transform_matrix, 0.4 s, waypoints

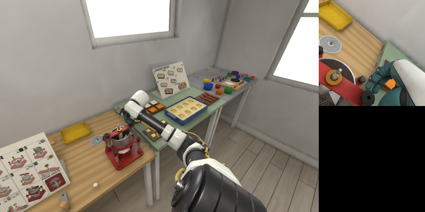R 498 -518 219, 0 0 -100, 95 -32 0, 32, tips 15 23 124, 24 69 125, 6 70 126, -10 42 57, -22 41 52. Base. Camera 37 -83 746, 43 -71 -56, -86 -52 0
matrix: 0.316 0.949 -0.003 0.498 0.949 -0.316 -0.001 -0.518 -0.002 -0.002 -1.000 0.219; gripper: 0.032; thumb: 0.015 0.023 0.124; index: 0.024 0.069 0.125; middle: 0.006 0.070 0.126; ring: -0.010 0.042 0.057; little: -0.022 0.041 0.052
base: 0.000 0.000 0.000

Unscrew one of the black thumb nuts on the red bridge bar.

matrix: 0.952 0.308 -0.003 0.499 0.308 -0.951 0.005 -0.518 -0.001 -0.005 -1.000 0.219; gripper: 0.033; index: 0.024 0.071 0.126; middle: 0.006 0.072 0.126; ring: -0.010 0.040 0.064; little: -0.021 0.040 0.057
